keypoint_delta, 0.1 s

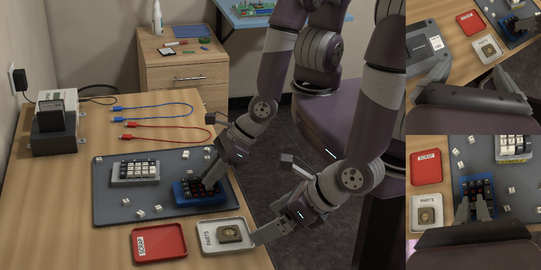R 9 732 1037, -58 80 -14, -23 1 97, 18. L 124 654 776, -61 73 30, 48 3 88, 94. Base. Camera 791, 0 51 86, 100 0 0

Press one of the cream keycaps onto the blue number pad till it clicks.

R500500500496500518505500482 L500500500 B500500500
